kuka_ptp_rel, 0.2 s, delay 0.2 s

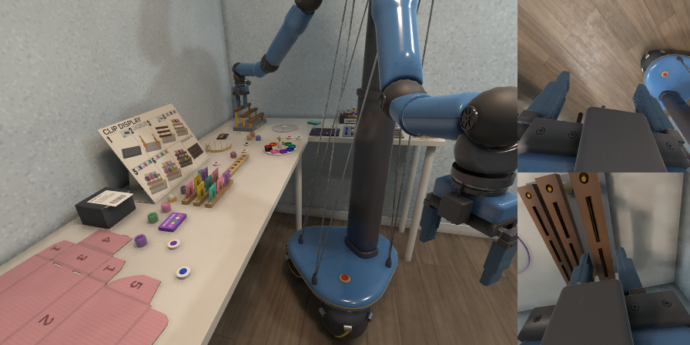R joints 74 42 48 0 -90 -121, 239 -781 133, 0 0 -100, 72 -69 0, 36. L joints 64 27 77 0 -104 -64, 307 677 146, 0 0 -100, 0 -100 0, 94. Torso joints 773. Base. Camera 704 894 473, -28 -86 -43, -94 34 -7

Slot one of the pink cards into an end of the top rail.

R: PTP_REL {A1 -0.27, A2 -1.27, A3 6.02, A4 -0.01, A5 -4.73, A6 0.26}
R: GRIP(36.3)
L: PTP_REL {A1 0.02, A2 0.05, A3 -0.13, A4 0.01, A5 0.06, A6 -0.02}
